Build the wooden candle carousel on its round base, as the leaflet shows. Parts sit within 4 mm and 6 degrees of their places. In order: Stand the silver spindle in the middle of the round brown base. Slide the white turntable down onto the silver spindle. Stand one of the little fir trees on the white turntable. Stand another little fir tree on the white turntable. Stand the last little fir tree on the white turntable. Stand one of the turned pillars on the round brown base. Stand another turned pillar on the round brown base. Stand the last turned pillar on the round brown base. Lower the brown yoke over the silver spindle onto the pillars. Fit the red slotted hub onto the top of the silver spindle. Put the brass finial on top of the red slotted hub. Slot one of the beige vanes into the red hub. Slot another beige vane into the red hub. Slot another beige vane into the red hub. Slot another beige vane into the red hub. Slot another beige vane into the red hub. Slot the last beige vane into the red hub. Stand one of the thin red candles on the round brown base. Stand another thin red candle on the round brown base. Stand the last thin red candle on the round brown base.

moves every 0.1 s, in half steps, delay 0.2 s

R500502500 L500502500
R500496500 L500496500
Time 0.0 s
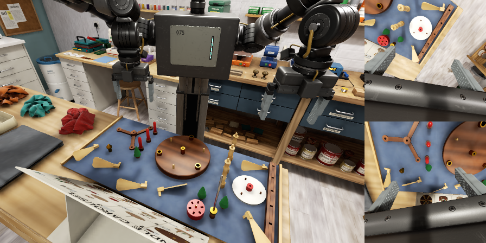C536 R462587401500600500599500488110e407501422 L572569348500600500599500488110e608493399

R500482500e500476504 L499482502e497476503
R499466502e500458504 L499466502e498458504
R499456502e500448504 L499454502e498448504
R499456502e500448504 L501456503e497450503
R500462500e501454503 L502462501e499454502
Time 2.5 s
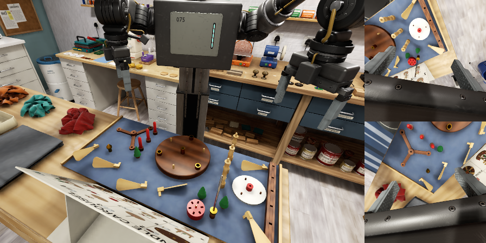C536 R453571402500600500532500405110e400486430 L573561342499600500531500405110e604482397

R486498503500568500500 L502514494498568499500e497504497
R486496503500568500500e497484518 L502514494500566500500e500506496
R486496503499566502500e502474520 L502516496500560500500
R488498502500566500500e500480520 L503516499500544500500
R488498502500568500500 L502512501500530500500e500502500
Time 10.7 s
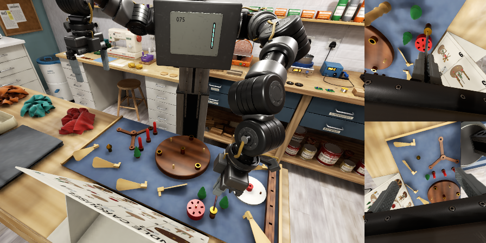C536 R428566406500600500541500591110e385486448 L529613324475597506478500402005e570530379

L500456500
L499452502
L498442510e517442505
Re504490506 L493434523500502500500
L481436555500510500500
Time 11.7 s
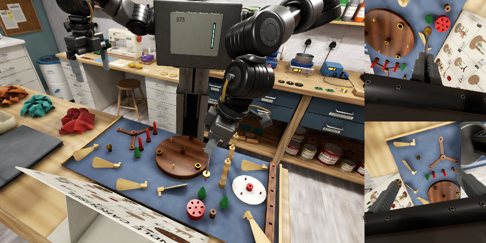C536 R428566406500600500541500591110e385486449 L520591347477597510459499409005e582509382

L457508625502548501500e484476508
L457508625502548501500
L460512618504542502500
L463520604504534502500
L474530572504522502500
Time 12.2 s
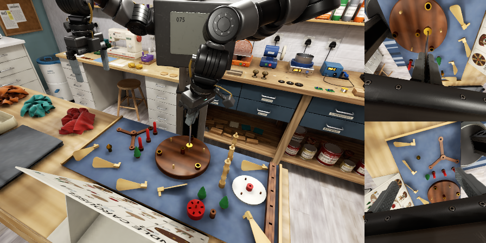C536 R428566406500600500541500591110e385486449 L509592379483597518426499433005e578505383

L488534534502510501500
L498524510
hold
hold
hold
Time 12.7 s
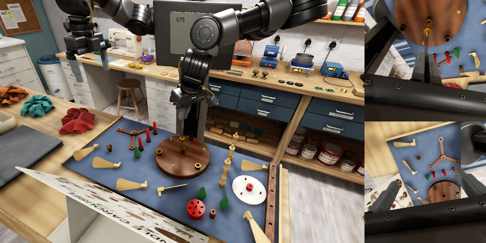C536 R428566405500600500541500591110e385486449 L506598388485597521419500441005e575509382

hold
L501504498
L502508494
L505510493498500499500
L504512495
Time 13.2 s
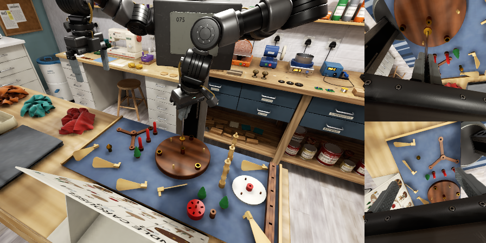C536 R428566406500600500541500591110e385486449 L506598388485597521419500441005e575509382

L503512497
L503512499
L502512501
L502514501
L500514500
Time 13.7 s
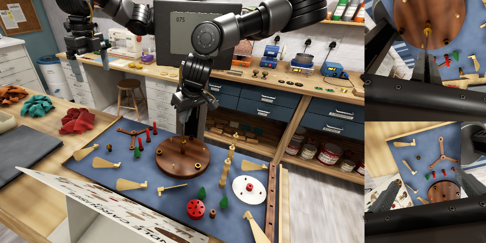C536 R428566406500600500541500591110e385486449 L507601387485597520419500441005e575511381

L500514500
L500512500
L500512500
L500512500
L500514500
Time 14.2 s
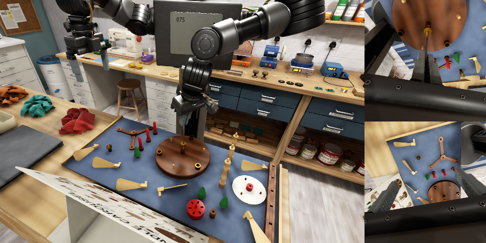C536 R428566406500600500541500591110e385486449 L506604387485597520419500441005e574513381

L500514500
L500514500
L500512500
L501512498
L501512498
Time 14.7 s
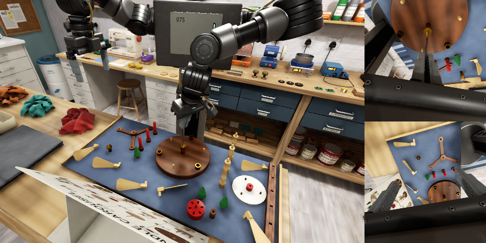C536 R428566406500600500541500591110e385486449 L506607387485597520419500441005e574515381

hold
L500502500
hold
hold
hold
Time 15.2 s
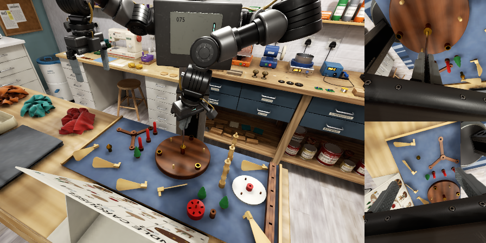C536 R428566406500600500541500591110e385486449 L506608387485597521419500441005e574516380

hold
hold
L500502500500500500514
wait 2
L502502501
hold
L500492500
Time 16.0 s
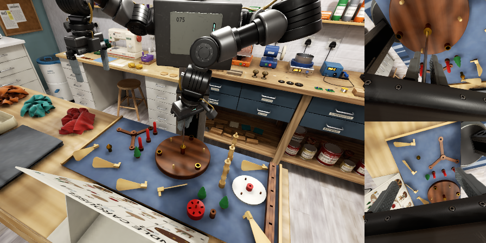C536 R428566406500600500541500591110e385486449 L506608387485597521419500441019e574516380

L500476500
L500456500
L500438500
L502430501
L502432501
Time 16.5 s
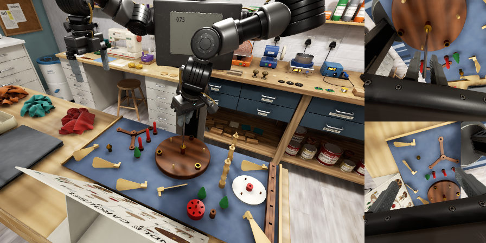C536 R428566406500600500541500591110e385486449 L507599387485597520419500441019e575510382

L516438498
L542444492
L573458481e573458513
L598472467501498503500e593466515
L604502454504490506500
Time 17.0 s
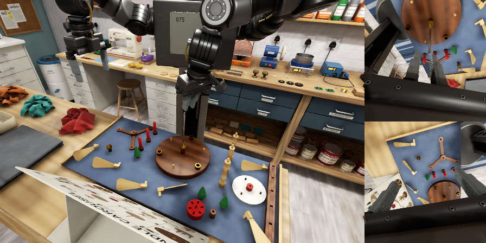C536 R428566406500600500541500591110e385486449 L514583385485597520419500441019e585500385

L597534445508482512500
L583560441510476517500
L571572439511474520516
L567578437514472519500
L567578439518470520500
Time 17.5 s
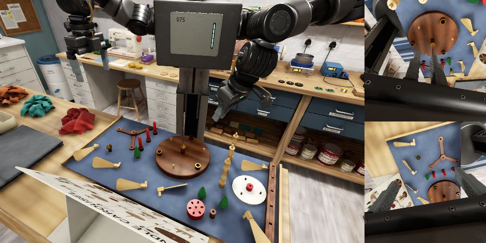C536 R428566406500600500541500591110e385486449 L538592372470593523430495429019e612510385

L566578441518470520500
L568578440518472520500
L566582441516476518500
L560586445515478515500
L549592455512484512500
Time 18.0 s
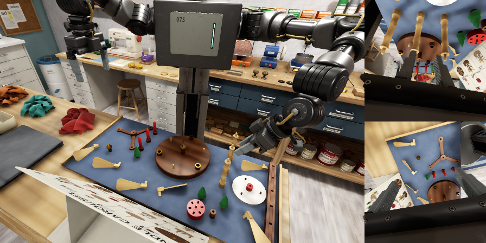C536 R428566406500600500541500591110e385486449 L555612356448581527450498413035e625530387

L538596466506492507500
L522584479
L508562490
L503538499
L500516500
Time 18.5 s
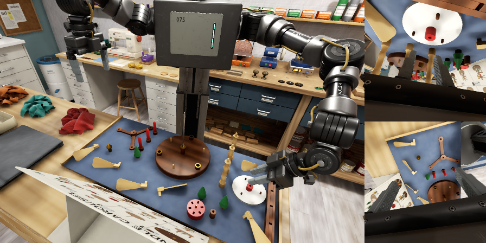C536 R428566406500600500541500591110e385486449 L564633348442576528457500410035e620546385

hold
hold
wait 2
L500504500
L500518500
L498534499500498500500
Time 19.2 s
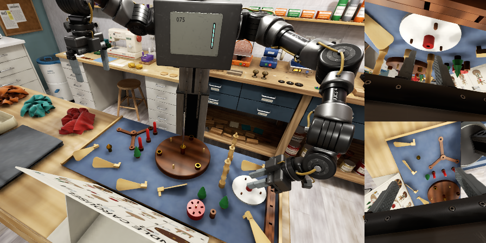C536 R428566406500600500541500591110e385486449 L564635348442577528457500410035e619547385

L498540499
L499536497
L501522498
L500510500
L500502500
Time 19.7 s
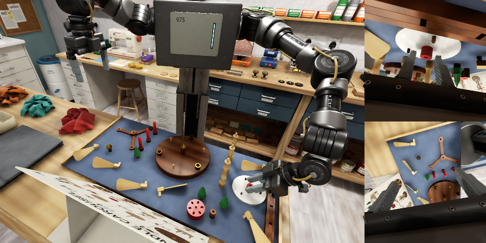C536 R428566406500600500541500591110e385486449 L564642348442577527458500409035e616553385

L500502500500500500474
hold
hold
hold
hold
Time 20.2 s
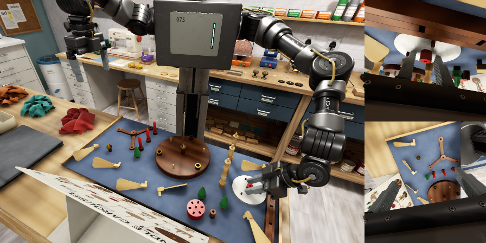C536 R428566406500600500541500591110e385486449 L564642348442577527458500409026e616553385

hold
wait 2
R509520493501494498500 L500482500
R521540487502486496500 L500458500e522456500
R533566477506476492500 L501430498e530436502
R545586469507464488500 L500408500
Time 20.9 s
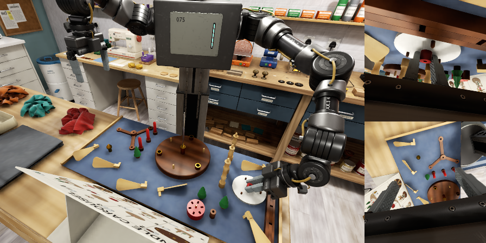C536 R429569405501600500538500592110e386487446 L564640348442577527458500409021e618549385

R552600463507452483500 L500390500
R557606461505446478460 L497380503
R557610463504442476460e526562433 L483380510
R558610464502440475460 L467386523
R557608463500440474460 L446398536502508501500
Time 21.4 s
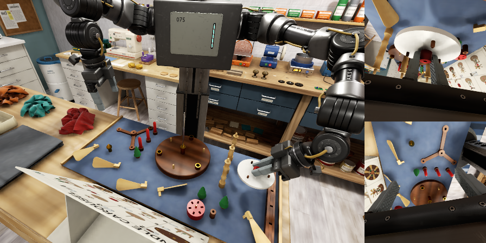C536 R442592396513599509500491600100e391502427 L563613348442577527458500409021e626531387

R557608463498444473465 L431412547502516501500
R553604466497452475500 L416430556500520500500e470450494
R547596470496460479500e532580459 L407444561500522500500e459456489
R536574482495474485500 L404450564502526501500
R523550492498484490500 L405450567502526501500
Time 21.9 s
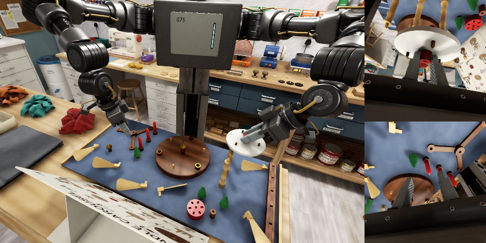C536 R456619387527594520452495588044e402523412 L547590359445577533449500414021e623519387

R510524496498492495500 L406450565500526500500
R504510500 L408452566500526500500
L406454565499524502500
L408458566499522502500
L419468559502518501500
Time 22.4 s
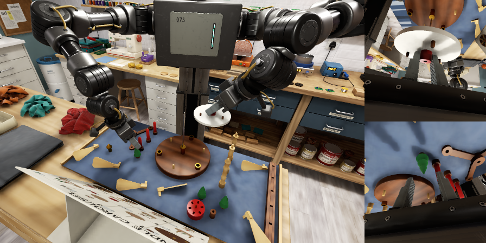C536 R461628386531593522443500582044e404529410 L522577376455577545430500429021e605512383

L436480549502512501500e444480498
L464498530500506500500
L488512512
L502512501
hold
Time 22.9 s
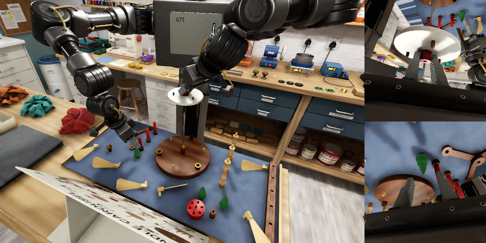C536 R460628386531593521443500582044e404529410 L505571388460577550422500437021e593509382

hold
hold
hold
hold
L502518501
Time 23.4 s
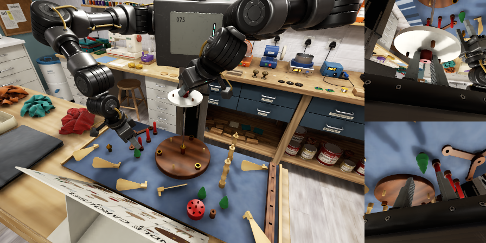C536 R461628386531593521443500582044e404529410 L506572388460577550422500437021e593510382

L500536500
L500548500501500503500
L500552500
L502548501
L500540500
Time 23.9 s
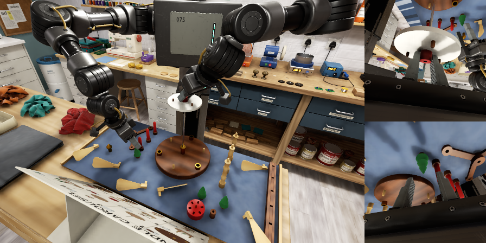C536 R461628386531593521443500582044e404529410 L506579388459576550422500437021e593515380

L500522500
hold
hold
R500502500 L499502502
L499506502
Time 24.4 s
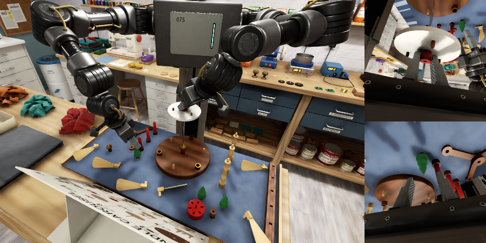C536 R461628386531593521443500582044e404529410 L506586388459576550422500437021e593519380

L500510500
L500512500
L500512500
L502510501
L502510501
hold
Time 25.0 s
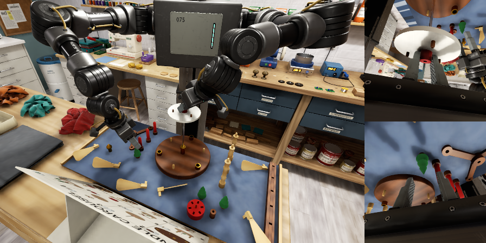C536 R461628386531593521443500582044e404529410 L506588388459576550422500437021e593520379

hold
hold
L500522500
L500544500
L500562500
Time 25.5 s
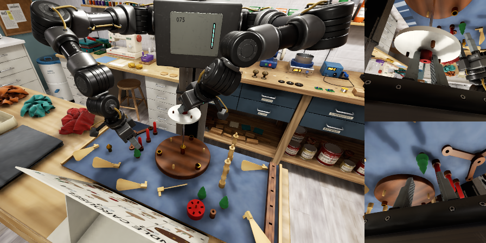C536 R461628386531593521443500582044e404529410 L506589388459576550422499437021e593521379

L500568500
L500572500
L500572500e491530496
L500572500
L502572501498500499500
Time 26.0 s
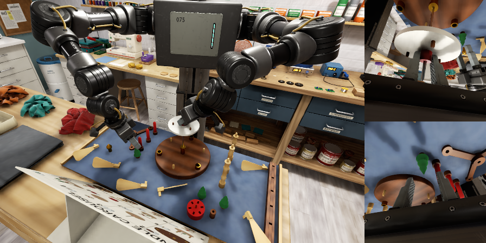C536 R461628386531593521443500582044e404529410 L506605388459576550422500437021e590532378

L500572500
L500570500
L500562500
L500548500
L500528500
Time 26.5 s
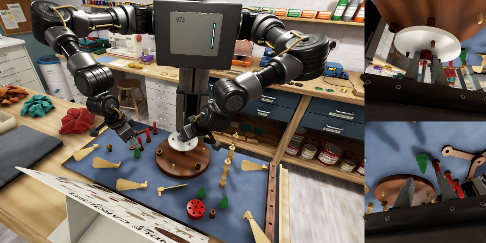C536 R461628386531593521443500582044e404529410 L506623388460577550422500438021e586543378

hold
hold
R500520500
R501540498
R501558498
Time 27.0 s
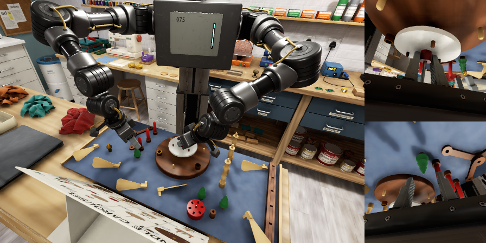C536 R461628386531593521443500582044e404530409 L506628388459577550422499437021e586545378

R501566498
R500562500
R500546500
R500524500
R500510500
